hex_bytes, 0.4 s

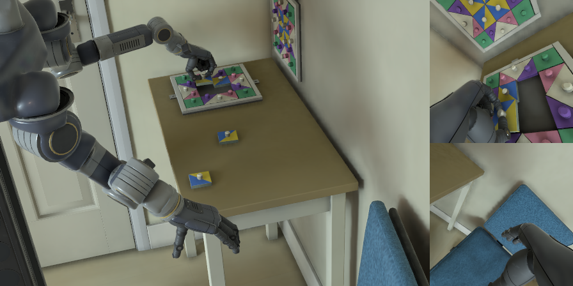R -103 909 1029, 0 100 0, 98 0 21, 96, tips 15 -12 123, 21 106 124, 4 106 125, -13 107 122, -28 104 102. L -124 969 1910, 3 100 3, -85 4 -53, 3, tips 17 -33 106, 18 -58 108, 7 -43 69, -10 -41 62, -22 -39 56. Base. Camera 1001, -5 54 84, 100 9 0

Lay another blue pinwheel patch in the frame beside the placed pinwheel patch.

8008008008008008000008008008008008008008008008008008008008008008007F97F588E7FC7FE7ABFC0800800800800800800800800800800800800800800800800800800
